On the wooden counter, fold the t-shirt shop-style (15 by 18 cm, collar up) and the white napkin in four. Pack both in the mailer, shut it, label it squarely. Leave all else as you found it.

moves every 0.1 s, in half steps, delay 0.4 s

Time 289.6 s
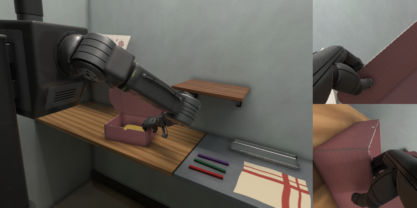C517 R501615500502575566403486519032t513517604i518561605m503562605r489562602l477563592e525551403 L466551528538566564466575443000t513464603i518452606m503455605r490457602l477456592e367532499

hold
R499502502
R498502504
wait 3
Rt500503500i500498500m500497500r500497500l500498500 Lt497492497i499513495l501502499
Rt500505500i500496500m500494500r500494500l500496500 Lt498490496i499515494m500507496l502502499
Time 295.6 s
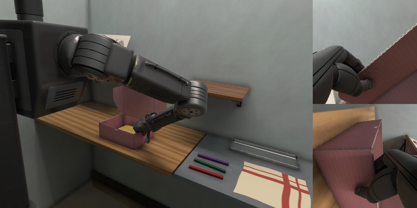C517 R490615490518575563410487541004t513529604i517546605m503546606r490548602l476540592e532541401 L466551528540564566467577445000t512466604i516455605m505455604r489455602l476454592e366533499

L497536497528498484500e502574464
Rt503519493m501490494 L496536498528498484500e503570462
L499536497528498484500i499508497l500501500e505568461
L498536499526498485500e507564462
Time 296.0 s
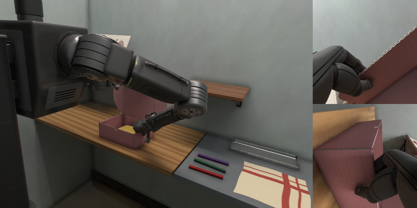C517 R490615490518575563410487541004t513529604i517546605m503546606r490548602l476540592e532541401 L465554527543554572472584454000t512466604i516455605m503455604r489455602l477455592e365541496

L499536502525498486500e513556464
L502536505523498486500e515546467
L503534508522498488500e520538472
L503536508520500489500e521534474
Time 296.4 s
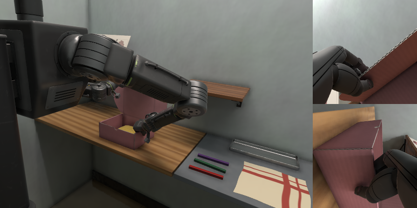C517 R490615490518575563410487541004t513529604i517546605m504546605r490548602l476540592e532541401 L465558527547539579481592467000t512466604i519456605m503455604r489455602l478455591e365551491

L503536508519500490500e523532475
L503534508517500490500e522528477
L503532508516498492500e526526478
L505532509514498493500e525522480
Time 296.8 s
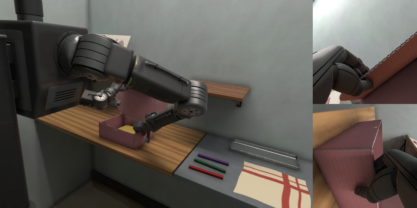C517 R490615490518575563410487541004t513529604i517546605m504546605r490548602l476540592e532540401 L465561527549524584488597479000t512466604i519456605m503455604r490455602l478456591e366559486

L504530510509498495500e524520479
L504526510506500496500e520518482
L503524508e514516482
L502520505e509516484
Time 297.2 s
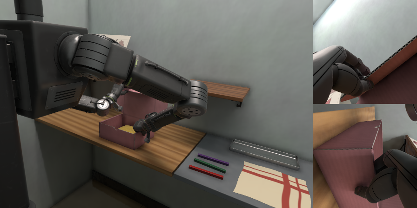C517 R490615490518575563410487541004t513529604i517546605m504546605r490548602l476540592e532540401 L466565528550512585494599489000t512467604i519455605m503455604r490456602l478456591e370563483

Ri500491497m500489494r500499500
Lt501486495m502510495r501506497l499499500
L499514502
hold
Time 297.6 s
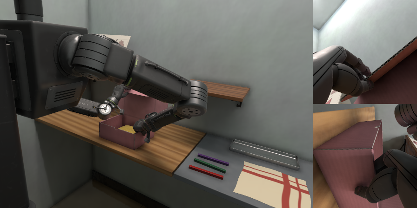C517 R490615490518575563410487541004t513529604i517546605m504546605r490548602l476540592e532541401 L467568530551505586497600495001t512467604i519454605m502453605r489455602l478456591e373566480

hold
L500510500t501489496i499508497m499508496r501505498
L498506499t500496499i499503499m499503499r500502499
L499502497t500501500i500499500m500499500r500499500
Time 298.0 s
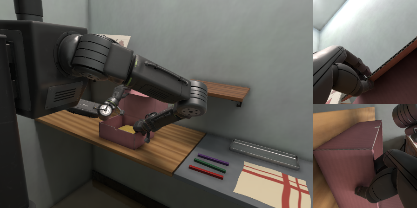C517 R490615490518575563410487541004t513529604i518546606m501546605r489548602l476540592e532541401 L467568530551505586498600496001t513467604i519454606m504453605r490455602l477455591e373567479

L498496495t500501500i500499500r500499500l500498500
L496492494t500502500i500499500m501498500r500499500l500497500
L493490491t500503500i500499500m501498500r500498499l500497500
L489490489t500506500i500494499m500494500r500493499l500494500
L488490487t500511500i500488499m499488500r500487500l500490501
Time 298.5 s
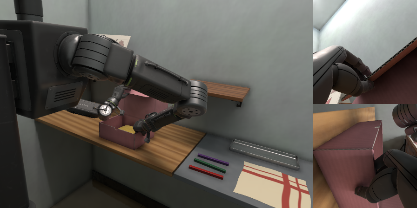C517 R490615490518575563410487541004t513529604i518546606m501546605r489548602l476540592e532540401 L467568530551505586497600495003t513468604i519452606m504452605r489453603l477455591e373567479

L485492483497498503500t500515500i500482498m499483499r500483499l500486501
L480492479497500503500t500518500i499478497m498479498r501483499l500481501
L473496476496502505500i499487499m499488500r500488499l500485500
L468498474496506509500t500508500i499496501m499497501r500495500l500487498
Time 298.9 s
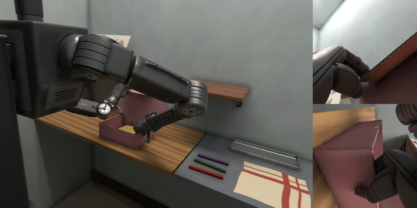C517 R490615490518575563410487541004t513529604i518546606m501546605r489548602l476540592e532540401 L466567529551506586497600494010t513471604i519448606m505448605r489449602l477451591e371567479

Rt502519493m503488494r500498499 L461498473495508513500i499502502m500502501l501492497
L459498473496512516500i500503501
L462500476498512516500l500501500
L467500480499510513500l499502501
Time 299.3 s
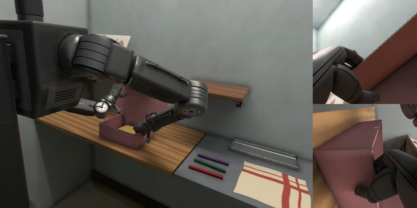C517 R490615490518575563410487541004t513529604i518546606m501546605r489548602l476540592e532540401 L464565526550509586495600493051t513490605i518426604m503426604r490429602l477429593e367567479

L479502487501506509500l499502500
L488502493500504504500
hold
hold
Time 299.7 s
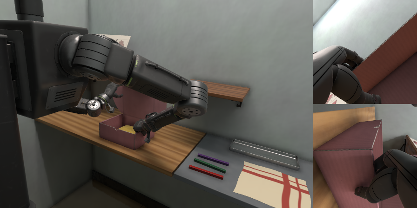C517 R490615490518575563410487541004t512528605i518545606m501545605r489547602l476540592e532540401 L458565522554515583487599491053t513493604i518428605m503428605r490428602l478424591e357566479

Li499502500
hold
L497500497t500497500i499501500m500503500r500503500l500504500
L491498490497500501500t500492500m500508500r500509500l500510500
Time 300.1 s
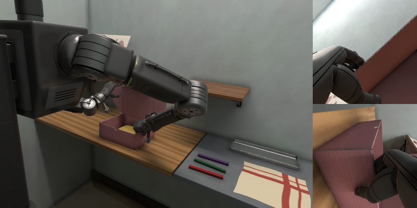C517 R490615490518575563410487541004t512528605i518545606m501545605r489547602l476540592e532540401 L455565521556517581483598491053t513493604i518427605m503428605r490428602l477426591e353564479

L483496482495500502500t500488500m500512500r500512500l500512500
L472492473490498504500t500499500i500502500m500499500r500503500l500502500
L465490469487498505500t500497499i500505500m500498499
L462490471486498507500t501487497i500512499m500503499r500498500l500497500e458486496
L463490479484498508500t502480496i500514499m500507499r500504500l500503500
R496500498 L464492492483498510500t501486497i500510499
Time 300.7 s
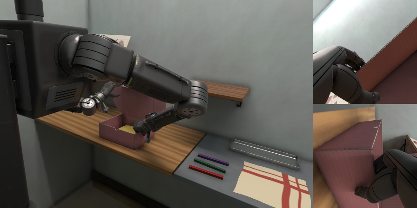C517 R490615490518575563410487541004t512528605i518545606m501545605r489547602l476540592e532540401 L455565520556518581482598490042t513486605i517428605m503434606r490436602l477436591e352564479

R494502500 L465492507480498511500t501489497i500508499m500507499r500505500l500505500
R489502500 L459492520478496512500t499511503i501499501m500501501r500501500l500502500
R485500500 L453492530473494513500t499509503i501498501m500499501r500502500l500502500
R483500499 L446492536471494514500t499512503i500497501m500500501
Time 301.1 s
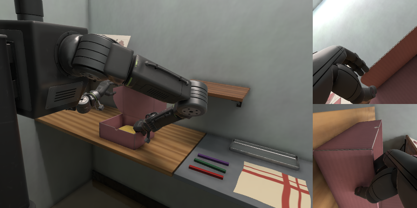C517 R490615490518575563410487541004t512528605i518545606m501545605r489547602l476540592e532540401 L449563516554526580479596483023t514474602i517439605m503437605r490436602l477435591e346563478

R481500499 L440492540470492516500r500501500
R481500499t501520492r500500501 L437492543470492516500i500499500e450442512
R480500501 L440492542470492516500e452440513
R483500499 L443494539471494514500
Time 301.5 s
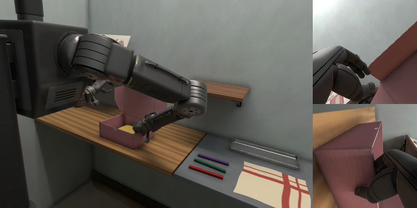C517 R489615490518575563410487541004t512528605i518545606m501545605r489547601l476540592e531540402 L443563518551539577473592471020t513475603i518443605m503440605r490440602l477439592e339558479

R485500500r501497499 L450496533474494511500
R487500499 L459496526481494510500
R489500500 L471496518487496505500
L483498510
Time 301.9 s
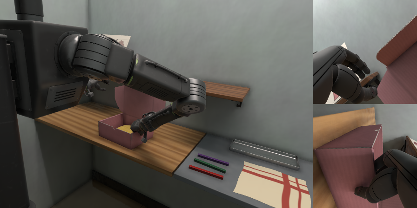C517 R486615490518575563410487541004t513528604i518546606m501545605r489547602l476540592e531539405 L434562524544555571468584456026t513480604i518441605m503442605r490441602l477439592e332550480

L491500505
hold
hold
hold
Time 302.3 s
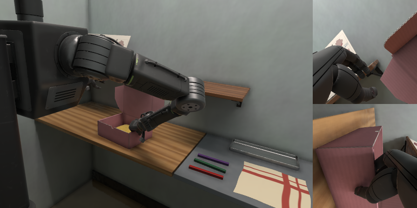C517 R484615491518575563410487541004t513528604i518546606m501545605r490546602l476540592e531539406 L427561529538565565465576445026t513480604i518441605m503442605r490441602l477439592e326544481

Ri498490496
hold
R500500496
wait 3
R499498497501494503500t501522491m503489493
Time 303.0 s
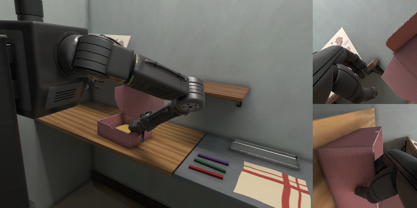C517 R484615491518575563410487541004t512528604i516546606m501545605r490546602l476540592e531538407 L426561530538566564464575444026t513480604i518441605m503442605r490441602l477439592e326543481

R499498497502486501500t501523490i500489495m503488492
R501500498500476500500
R502500496500470500500i500488495m502488493
R503502497500472500500m499491495
R504500495500476500500m497492496
R503500497
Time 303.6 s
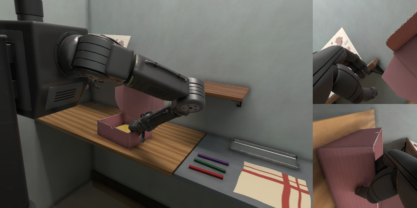C517 R484615490516575564409487539004t512529604i516546606m502545605r490546602l476540592e531539405 L426561530538566564464575444026t513480604i518441605m503442605r490441602l477439592e326543481

Rt499522491m499489494
hold
Rm502488493
hold
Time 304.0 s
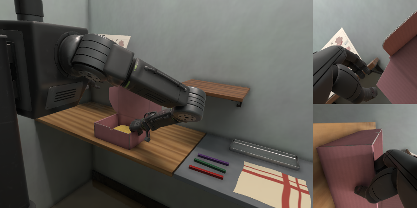C517 R484615490507576565404487526004t514529604i517547606m505546605r490546602l476540592e530546400 L426561530538566564464575444026t513480604i518441605m503442605r490441602l477439592e326543481

Rm503487492
hold
Rt500517494i500490496m502490494
Rt500506498i500497499m500496498r500499500
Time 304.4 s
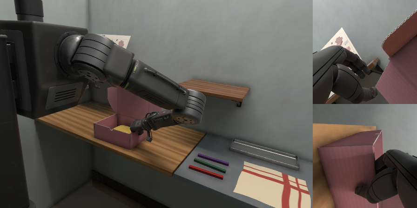C517 R484615490505576565403487522004t513529604i516547606m501545605r490546602l476540592e529547399 L426561530538566564464575444026t513480604i518441605m503442605r490441602l477439592e326543481

Rt500499500i500501500m499500500r500501500l500501500
Rt500499500i500501500m499501500r500502500l500502500
Rt499499500i500502500m499502500r500502500l500503500
Rt499498500i500502500m499502500r500503500l500503500
Rt499495500i500507500m499507500r500507500l499506500
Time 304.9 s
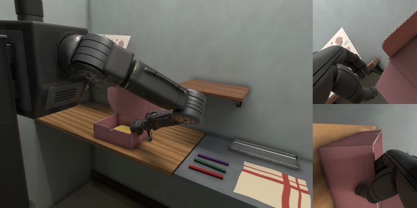C517 R484615490505576565403487522005t513529604i516547606m502545605r490546602l476540592e529547399 L426561530538566564464575444026t513480604i518441605m503442605r490441602l477439592e326543481

Rt500490500i500511500m500510500r500512500l500515500
Rt500493500m500510500l500516500
Rt500497500i501505499
Rm502503500l501506499
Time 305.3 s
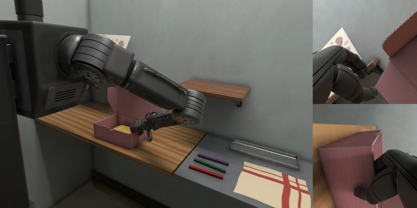C517 R484615490505576565403487522010t513526604i516549606m501548605r490548602l476543592e529547399 L426561530538566564464575444026t513480604i518441605m503442605r490441602l477439592e326543481

hold
hold
hold
R499500497
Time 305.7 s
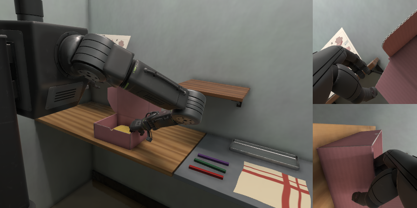C517 R484615490505576565403487522028t512518604i517560606m501559605r489559602l476559592e529547399 L426561530538566564464575444026t513480604i518441605m503442605r490441602l477439592e326543481

R499494497
R498488495
R499478493499504502500
R497470490499506502500
R500464489498508504500
R500460489498510504500
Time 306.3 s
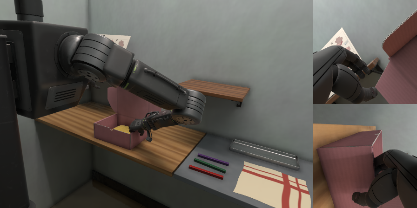C517 R484615490505576565403487522029t512519604i517560605m503560605r490560602l477562591e529547399 L426561530538566564464575444026t513480604i518441605m503442605r490441602l477439592e326543481

R499458491498512506500
R501456492498514506500
R505456493497516507500
R509456493494518508500
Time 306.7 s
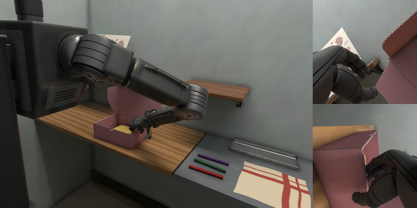C517 R484611489506576565404486525029t512519604i517560605m503560605r490560602l477562591e532542399 L426561530538566564464575444026t513480604i518441605m503442605r490441602l477439592e326543481

R516456493493522512500
R522456494493526517500e513438501
R526456495494532521500e510446496
R529454497493536523500e512450487
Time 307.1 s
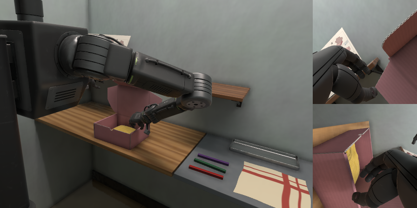C517 R484604488508577564407484532029t512519604i517560605m503560605r490560602l477562591e534533401 L426561530538566564464575444026t513480604i518441605m503442605r490441602l477439592e326543481

R531452498494540526500e509460482
R531452498495542528500e510468476
R530454499497544529500e510468476
R530456501499546528500
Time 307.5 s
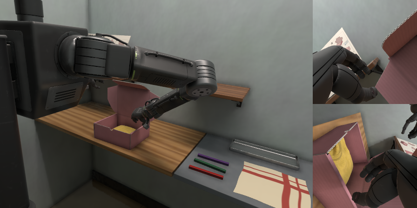C517 R487597487510580560413478544029t512519604i517560605m503560605r490560602l477562591e536523402 L426561530538566564464575444026t513480604i518441605m503442605r490441602l477439592e326543481

R524458505500546526500
R519458508501546524500
R515460511502546522500e500496494
R511460511502544522500e502496494 L499500497499500502500
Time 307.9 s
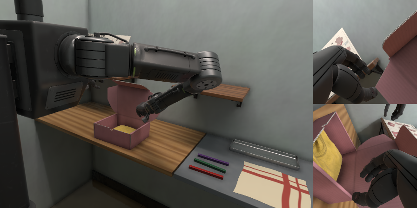C517 R492590487511583555429468562029t512519604i517560605m503560605r490560602l477562591e538518399 L426561530538566564464575444026t513480604i518441605m503442605r490441602l477439592e326543481

R508460512504546521500 L501502503497498501500
R505460513504546521500 L503504508495498502500
R505458515505548519500 L506504518492496503500
R506458518507550520500 L510506523491496505500
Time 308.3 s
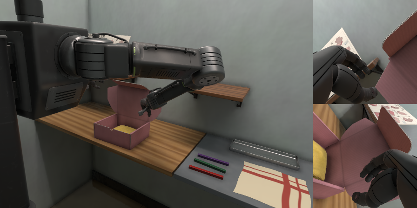C517 R496583488512584552451459577029t512519604i517560605m503560605r490560602l477562591e538514397 L426561530538566564464575444026t513480604i518441605m503442605r490441602l477439592e326543481

R506460518508550518500e492496531 L511506531489494506500
R508460518508550518500e490496535 L514506534489494506500
R507464520508548516500e488496540 L515508538486494507500
R509466521509546515500 L516508541486494507500
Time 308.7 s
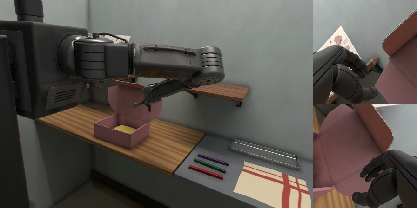C517 R497577491515585551476453585029t512519604i517560605m503560605r490560602l477562591e538514398 L427562531537568563464573442026t513480604i518441605m503442605r490441602l477439592e327543482

R510470523510544513500 L516508541484494507500
R511476526510540513500 L516508541484492507500
R512482529509536510500 L515508538484492507500
R516486530507532509500 L513508538487494505500
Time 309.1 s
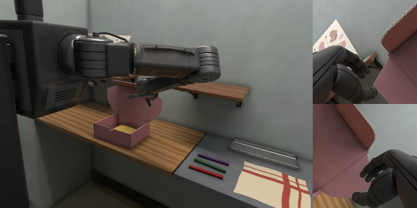C517 R499571494520585549504449586029t512519604i517560605m503560605r490560602l477562591e537514402 L429563537532573560464568437026t513480604i518441605m503442605r490441602l477439592e331543484

R525494538505528509500e486502533 L512506533488494504500
R538498546505524509500e485500531 L510506528490496504500e525490517
R542500550504518506500 L509504521492496503500
R544500546505514504500 L507502514
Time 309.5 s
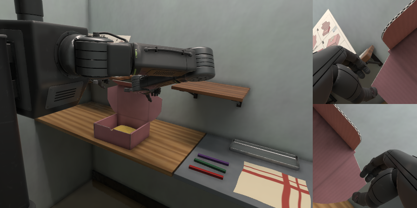C517 R500566498524584548527446580029t512519604i517560605m503560605r490560602l477562591e535515409 L431564543527579555464561430026t513480604i518441605m503442605r490441602l477439592e336542488

R531500530 L503502508497498501500
hold
hold
hold
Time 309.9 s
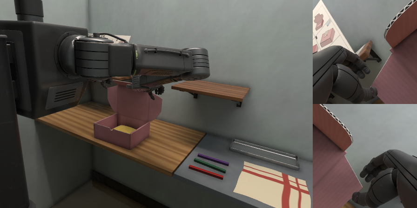C517 R506565505527584547540446574029t512519604i517560605m503560605r490560602l477562591e532515414 L433565548524583550464556425026t513480604i518441605m503442605r490441602l477439592e340541490

hold
R502508501t500504500i500498500m500497500r500497500l500497500 L499508502t500498500i500502500m500502500r500502500l499502500
R505516504i500499500m500499500 L500516504t500497500i500501500m500501500
R507524505t501511498i500496499m500497499 L501524507t500491498i500504499m500503499
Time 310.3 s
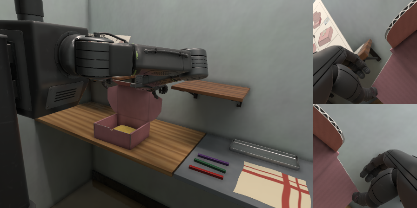C517 R510565508528584547543445572029t512519604i517560605m503560605r490560602l477562591e532516415 L433565549523584549465555424026t513480604i518441605m503442605r490441602l477439592e341541491

R507528505t500501500i500499500m500499500 L501528507t500499500i500501500m500501500l500501500
R505532504t501507498i500496499m500497499 L502530505t500494498i500504499m500503499
R503532503t500496501i500500501m500499500 L500530504t500503501i500500501m500500501
R502530501t500503500i500499500m500499500 L501528503t500498500i500501500m500501500
R500524500t499496501i500500501e494508508 L500524500t500504501i500498500m500499500
